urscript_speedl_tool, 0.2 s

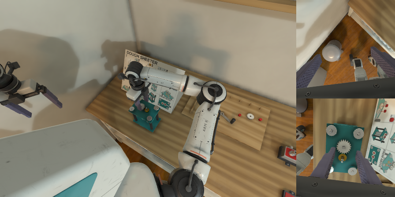R -97 688 413, 0 100 1, 56 -1 83, 53. L -524 542 322, 0 100 0, 95 0 30, 128. Base. Camera 890, -8 84 54, 100 10 0

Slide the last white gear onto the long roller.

speedl(in_tool([-0.156, 0.103, -0.063, -0.01, 0.00, 0.32]), a=5) # right
rq_move(150) # right
speedl(in_tool([0.000, 0.000, 0.000, 0.00, 0.00, 0.00]), a=5) # left
rq_move(0) # left
set_base([0.000, 0.000, 0.00])
